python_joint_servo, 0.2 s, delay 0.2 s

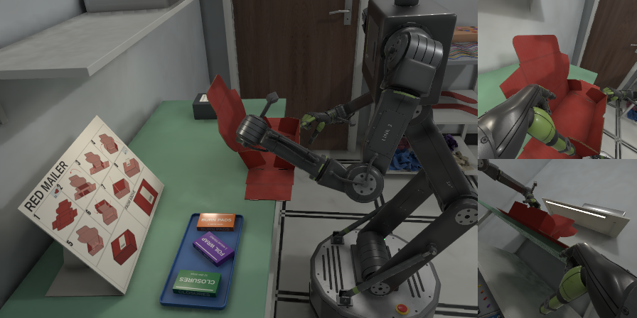R joints -29 22 12 75 143 -69 -131, 281 -281 743, 64 53 -56, 43 36 83, 71, tips 15 -13 123, 16 104 124, 6 44 74, -10 40 66, -22 39 60. L joints 21 30 -11 102 85 -84 0, 415 120 955, -41 -56 -72, -76 64 -7, 70, tips 15 12 123, 16 -102 125, 6 -43 74, -10 -41 65, -21 -39 59. Torso joints 462. Base. Camera 308 1133 1517, 16 -83 -53, -99 -13 -8
right.servo_j([-0.504, 0.385, 0.217, 1.310, 2.489, -1.203, -2.291])
right.gripper.move(0.071)
right.move_thumb(0.015, -0.013, 0.123)
right.move_index(0.016, 0.104, 0.124)
right.move_middle(0.006, 0.044, 0.074)
right.move_ring(-0.010, 0.040, 0.066)
right.move_little(-0.022, 0.039, 0.060)
left.servo_j([0.365, 0.515, -0.188, 1.776, 1.489, -1.463, -0.008])
left.gripper.move(0.070)
left.move_thumb(0.015, 0.012, 0.123)
left.move_index(0.016, -0.102, 0.125)
left.move_middle(0.006, -0.043, 0.074)
left.move_ring(-0.010, -0.041, 0.065)
left.move_little(-0.021, -0.039, 0.059)
torso.move(0.462)
base.move(0.000, 0.000, 0.000)

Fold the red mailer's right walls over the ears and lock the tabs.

right.servo_j([-0.419, 0.376, 0.182, 1.275, 2.453, -1.160, -2.269])
right.move_index(0.016, 0.106, 0.124)
right.move_little(-0.021, 0.039, 0.060)
left.servo_j([0.144, 0.444, -0.034, 1.794, 1.545, -1.280, 0.199])
left.move_thumb(0.015, 0.013, 0.123)
left.move_index(0.016, -0.106, 0.123)
